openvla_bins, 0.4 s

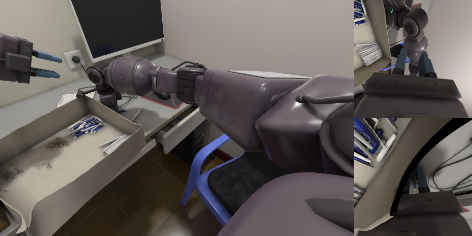R -272 -31 680, 0 75 67, -34 -63 70, 21. L -330 -138 421, 54 -4 84, 32 -91 -25, 30. Camera 443, 0 -75 -67

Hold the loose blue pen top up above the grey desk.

135 128 130 128 128 128 57 128 128 128 128 128 128 82
